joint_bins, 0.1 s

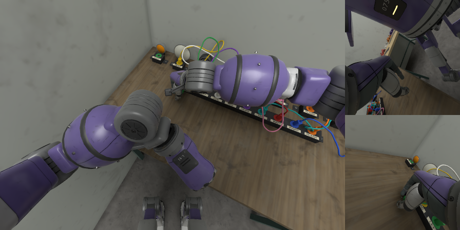R joints 92 34 -92 109 31 -64 73, 495 -11 21, -2 7 -100, 96 28 0, 9, tips 15 30 124, 15 63 125, 6 43 74, -10 40 66. L joints 52 24 -57 138 70 -85 -65, 205 -67 95, 17 -38 -91, 83 55 -8, 15, tips 15 -26 124, 15 -67 126, 6 -44 75, -10 -40 66. Torso joints 421. Base. Head 0 62. Camera 155 0 483, 47 0 -88, 0 -100 0

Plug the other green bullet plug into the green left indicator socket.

127 129 129 128 128 128 129 23 128 128 128 128 128 128 128 128 128 128 128 128 128 128 128 128 128 128 128 38 128 128 128 128 128 128 128 128 128 128 128 128 128 128 128 128 128 128
